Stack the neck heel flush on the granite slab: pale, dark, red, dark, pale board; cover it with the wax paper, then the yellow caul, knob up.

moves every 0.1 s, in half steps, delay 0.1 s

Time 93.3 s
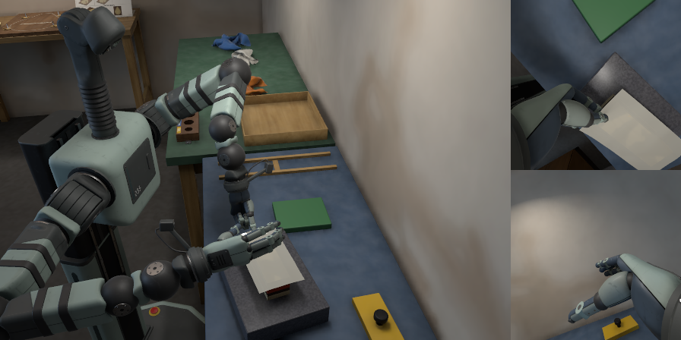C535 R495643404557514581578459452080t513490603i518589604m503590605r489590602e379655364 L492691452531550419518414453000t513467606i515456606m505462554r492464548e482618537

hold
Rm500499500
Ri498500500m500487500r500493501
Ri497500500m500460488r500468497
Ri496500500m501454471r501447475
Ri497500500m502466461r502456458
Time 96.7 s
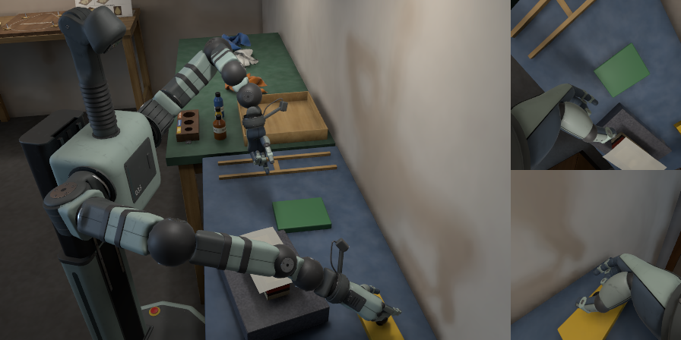C535 R565701403569559542552500415033t513508605i512571605m505537562r492534555e454645398 L504671498531550419518414453034t513493605i512429606m506464563r492466555e467617581

R497498499
hold
hold
L497498497
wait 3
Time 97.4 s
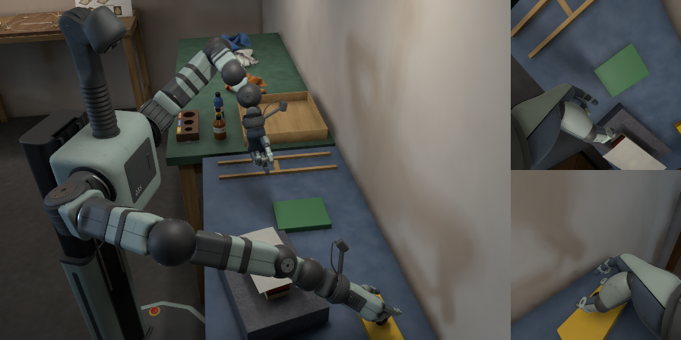C535 R565701403569559542552500415033t513508605i512571605m505537562r492534555e454645398 L504670498531550419518414453034t513493605i512429606m506464563r492466555e467617581

R490510497
R484524491
R483532489
R488532492
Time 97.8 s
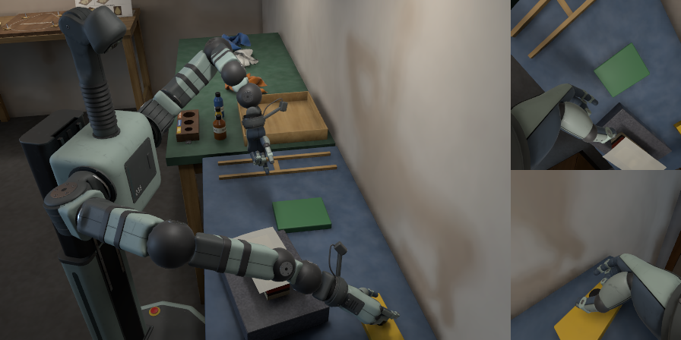C535 R564704402569559542552500415033t513508605i512571605m505537562r492534555e453646397 L504670498531550419518414453034t513493605i512429606m506464563r492466555e467617581

R492530497
R496524500
R496512501
hold
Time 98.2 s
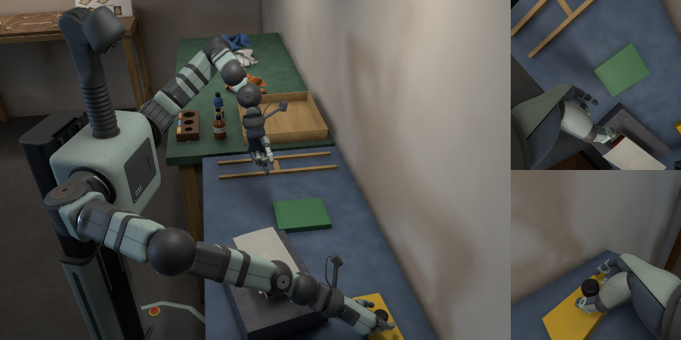C535 R562710401569559542552500415033t513508605i512571605m505537562r492534555e453649397 L504670498531550419518414453034t513493605i512429606m506464563r492466555e467617581

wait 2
R497498499
Rt500502500i500498500
Rt500506500i500495500
Rt500509500i500491500
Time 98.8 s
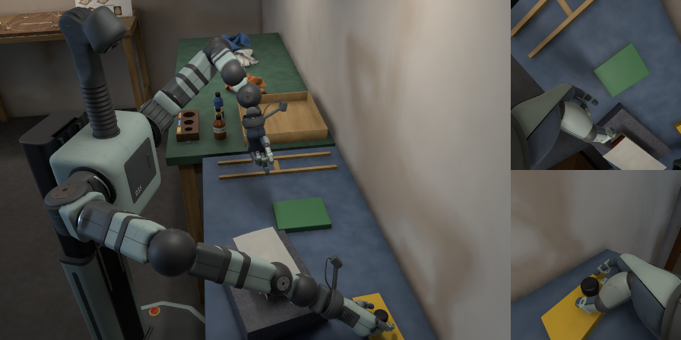C535 R562711401569559542552500415032t513508605i512570605m505537562r492534555e453650397 L504670498531550419518414453034t513493605i512429606m506464563r492466555e467617581

Rt500511500i500490500
Rt500511500i500489500
Rt500510500i501489500
Rt500500499i501498499
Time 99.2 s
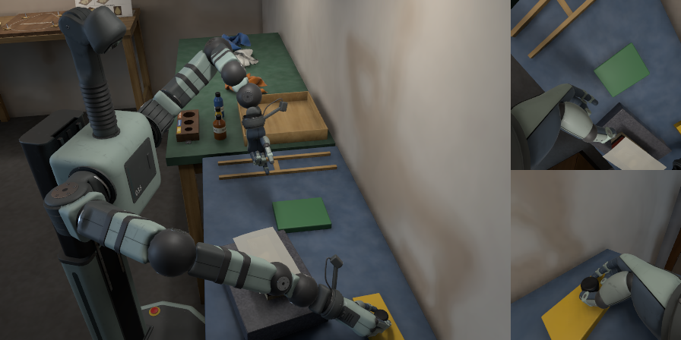C535 R562711401569559542552500415016t513519605i512559606m505537562r492534555e453650397 L504670498531550419518414453034t513493605i512429606m506464563r492466555e467617581

Rt501507497i502491497m500500498r500500498
Rt501516495i502484494m500500497
Rt502519494i502482494r500500497
Rt501521494i502481494m500500497
Rt502520494r500500498
Rm500500497r500500498
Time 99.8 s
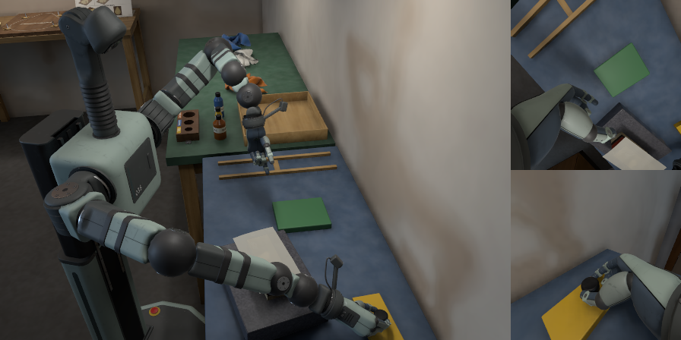C535 R562711401569559542552500415014t513520604i513557605m505537559r492534552e453650397 L504670498531550419518414453034t513493605i512429606m506464563r492466555e467617581

Rr500500498
hold
Rm500500498r500501498
hold
R496498501
Rm500501498r500501498
R496496500
hold
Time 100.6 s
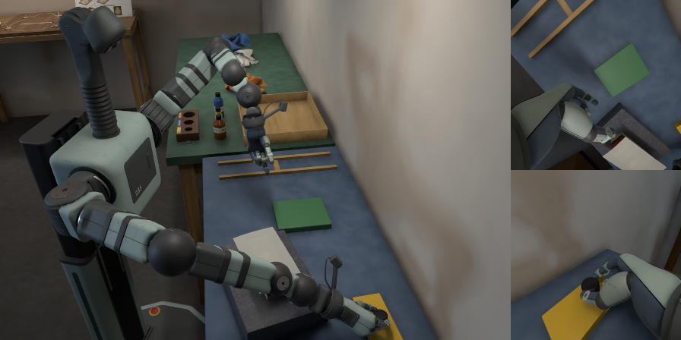C535 R562711401569559542552500415014t513520604i512557605m506537554r491535548e453650397 L504670498531550419518414453034t513493605i512429606m506464563r492466555e467617581

hold
hold
R496480501
R496460501
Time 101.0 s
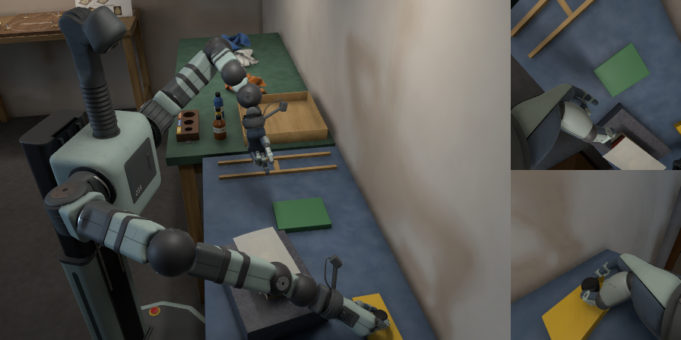C535 R562710401569559542552500415014t513520604i512557605m506538553r491536547e453650396 L504671498531550419518414453034t513493605i512429606m506464563r492466555e467617581

R496432501
R496412500
R496398500500498500500
R494396502500496500500
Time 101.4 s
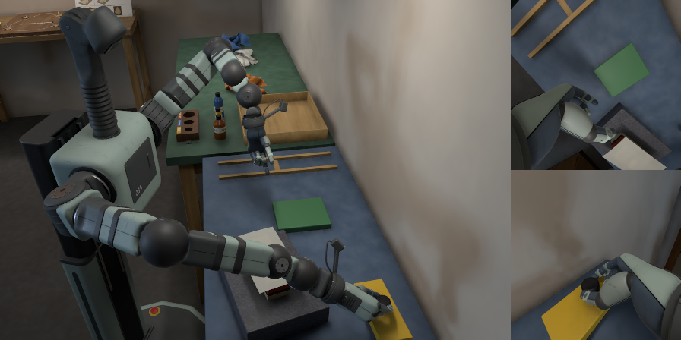C535 R562695401569559542552500415014t513520604i512557605m506538553r491536547e451641395 L504670498531550419518414453034t513493605i512429606m506464563r492466555e467617581

R487398505500494500500
R474404510500494500500
R449424522500496500500
R426448535500496500500
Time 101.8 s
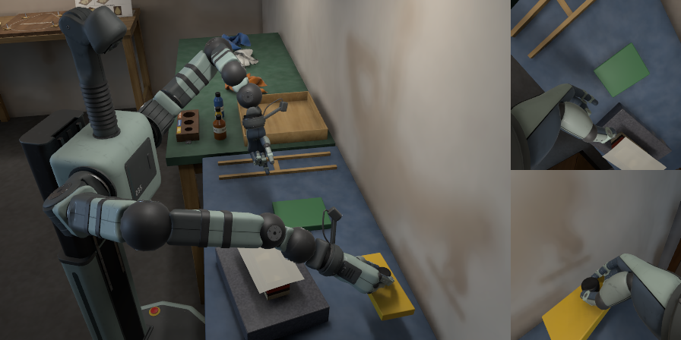C535 R558675403567559545555500417014t513520604i512557605m506538553r491536547e446629393 L504671498531550419518414453034t513493605i512429606m506464563r492466555e467617581

R411476541500494500500e445472463
R405492543500494500500e444484462
R405500543
R406500545500496500500
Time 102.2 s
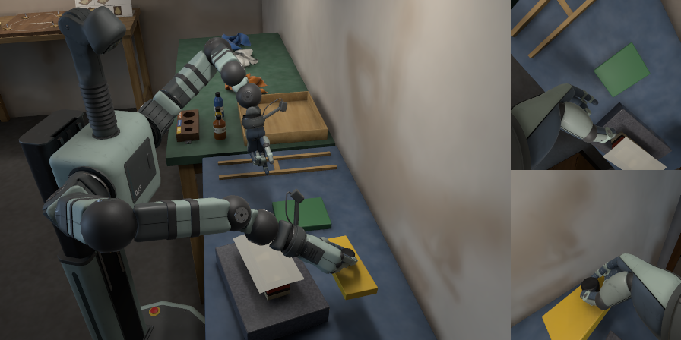C535 R539670411566559547558500419014t513520604i512557605m506538553r491536547e433621385 L504670498531550419518414453034t513493605i512429606m506464563r492466555e467617581

R407504547500494500500
R408506544
R408510544501496502500
R408514544501494502500
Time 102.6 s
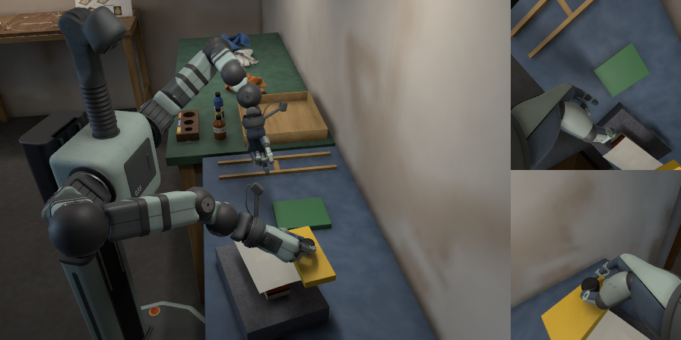C535 R519671421565558549560500420014t513520604i512557605m506538553r491536547e423618380 L504670498531550419518414453034t513493605i512429606m506464563r492466555e467617581

R413520542
R424524536500496500500
R443520529
R460512520e503500501
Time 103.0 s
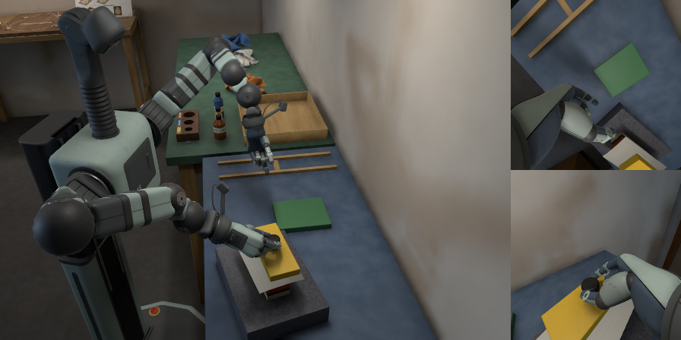C535 R502676429563559551563500422014t513520604i512557605m506538553r491536547e418616379 L504670498531550419518414453034t513493605i512429606m506464563r492466555e467617581

R480506510e504504500
R493502503e502502499
hold
hold
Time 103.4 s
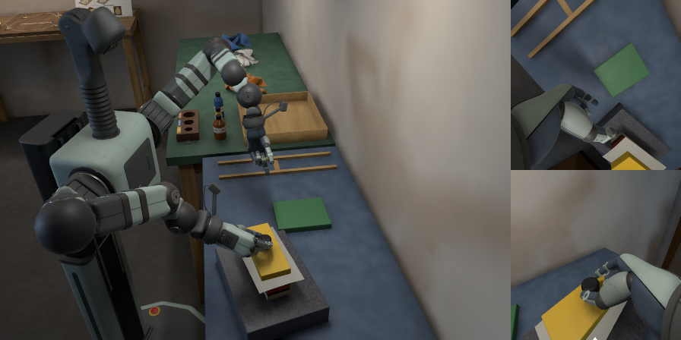C535 R498677431563559551563500423014t513520604i512557605m506538553r491536547e418616379 L504670498531550419518414453034t513493605i512429606m506464563r492466555e467617581

R499508503499498498500
R501516504499496498500
R501518504
R501516504499498498500
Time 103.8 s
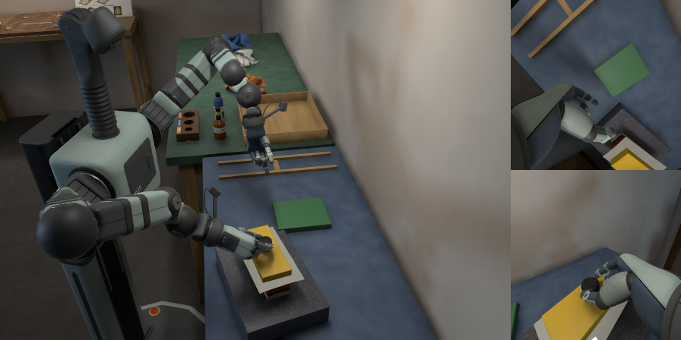C535 R499680431562558552565499424014t513520604i512557605m506538553r491536547e419618378 L504670498531550419518414453034t513493605i512429606m506464563r492466555e467617581

R499512503
R499508503
hold
hold
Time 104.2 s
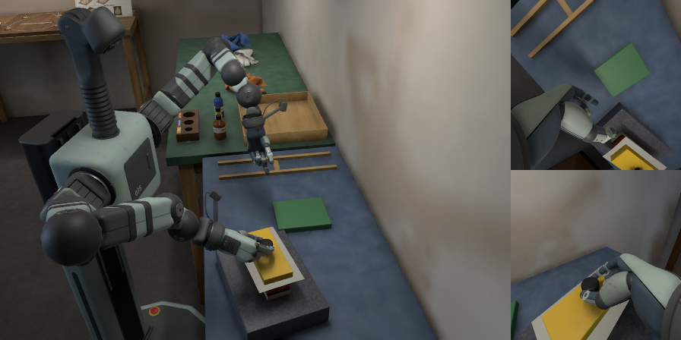C535 R499682431563558552565498424014t513520604i512557605m506538553r491536547e420620378 L504670498531550419518414453034t513493605i512429606m506464563r492466555e467617581

hold
R498498501500500500500
R498498501
hold
hold
R498498501
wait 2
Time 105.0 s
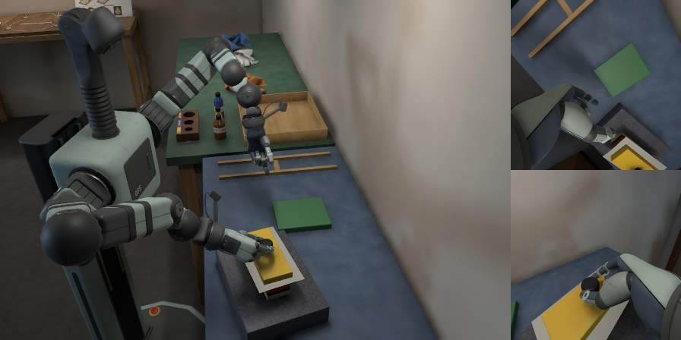C535 R499682431563558552565498424014t513520604i512557605m506538553r491536547e420620378 L504670498531550419518414453034t513493605i512429606m506464563r492466555e467617581

hold
Rt501519495i503482494r500501500
Rt501509498i502491498
Rt501500500i500500501r500499500
Rt500499500i500501500r500499500
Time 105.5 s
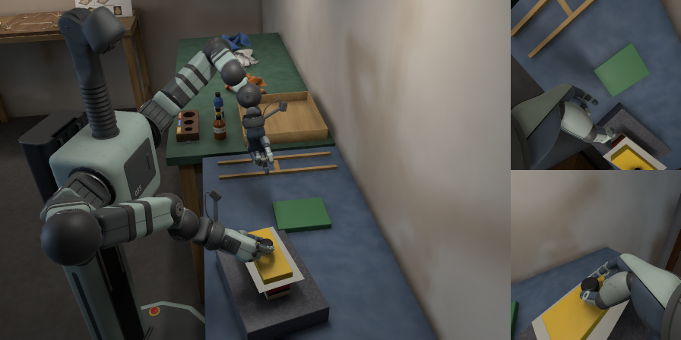C535 R499682431563558552565498424015t513520604i513557605m506538553r491536547e420620378 L504670498531550419518414453034t513493605i512429606m506464563r492466555e467617581

hold
Ri500501499
Rt500499500
Rt500495500i500506500m500500501r500500501
Rt500490500i500509501m500499504r500499504
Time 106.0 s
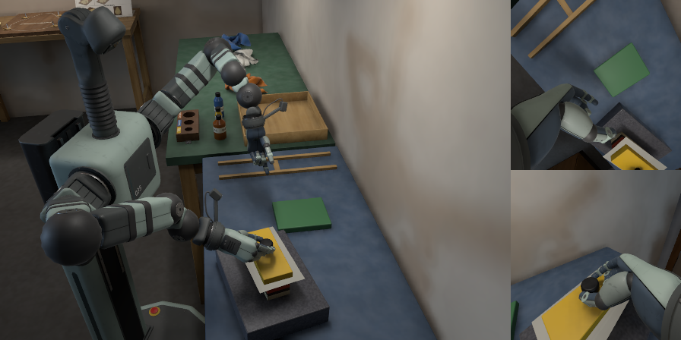C535 R499682431563558552565498424019t513517604i512560605m506538553r491535547e420620378 L504670498531550419518414453034t513493605i512429606m506464563r492466555e467617581

Rt500489500i500511501m500500505r500498505
Rt500489500i500511500m500500505r500499505
Ri500508500m500500505r500500504
Rm500499504r500500503
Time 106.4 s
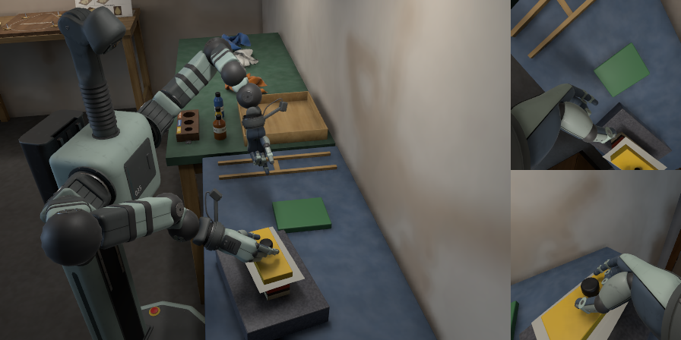C535 R499682431563558552565498424037t513505604i512573605m506537559r492534553e420620378 L504670498531550419518414453034t513493605i512429606m506464563r492466555e467617581

Rr500500502
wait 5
R498490501
R498474501
R495458482
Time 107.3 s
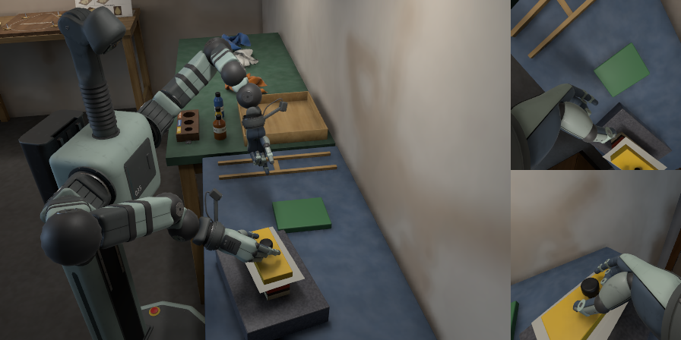C535 R499681431563558552565498424041t513502604i512576606m506536562r492534555e420620378 L504670498531550419518414453034t513493605i512429606m506464563r492466555e467617581

R491448454
R487452423
R484466403
R483476395
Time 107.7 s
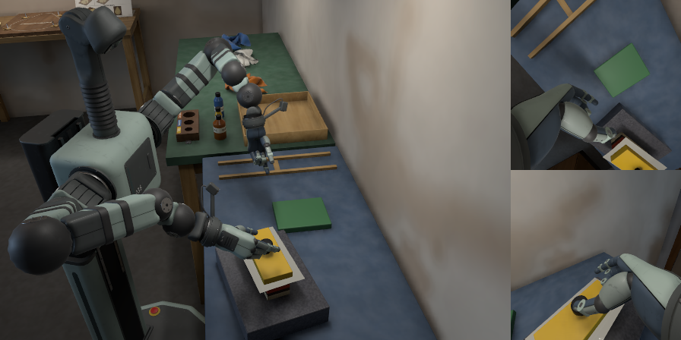C535 R498672422563558552565498424041t513502604i512576606m506536562r492534555e406622372 L504671498531550419518414453034t513493605i512429606m506464563r492466555e467617581

R484478392
R485478394
R484478397
R485478401
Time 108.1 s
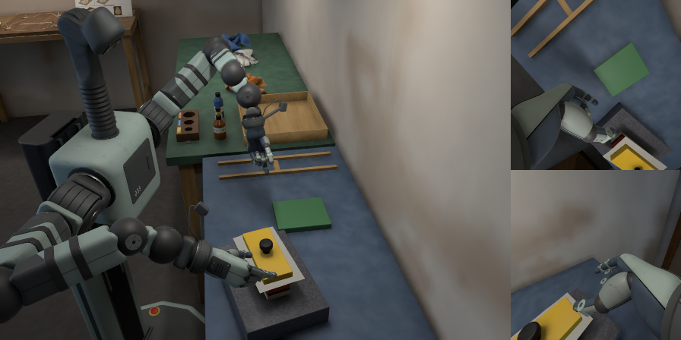C535 R495667399562558553565499424041t513502604i512576606m506536562r492534555e387641364 L504670498531550419518414453034t513493605i512429606m506464563r492466555e467617581

R485478405
R487482421
R490488446
R495492472
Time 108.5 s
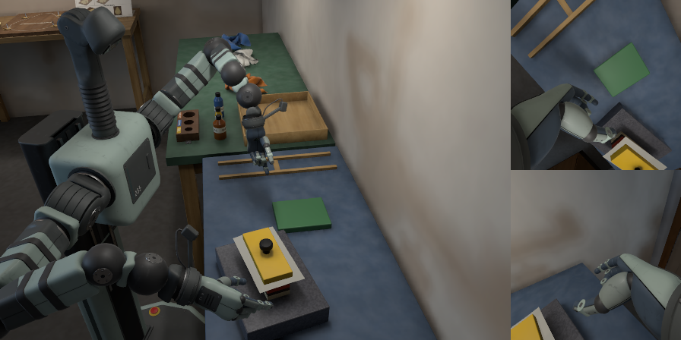C535 R493663379562557553565499424041t513502604i512576606m506536562r492534555e380651364 L504670498531550419518414453034t513493605i512429606m506464563r492466555e467617581

hold
hold
hold
hold
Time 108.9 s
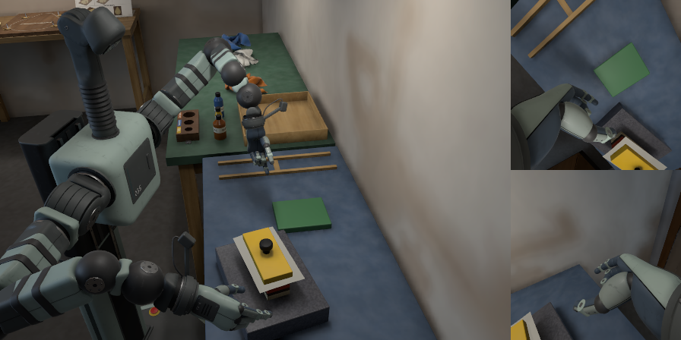C535 R492662375562558553565499424041t513502604i512576606m506536562r492534555e380652364 L504670498531550419518414453034t513493605i512429606m506464563r492466555e467617581

hold
hold
hold
hold
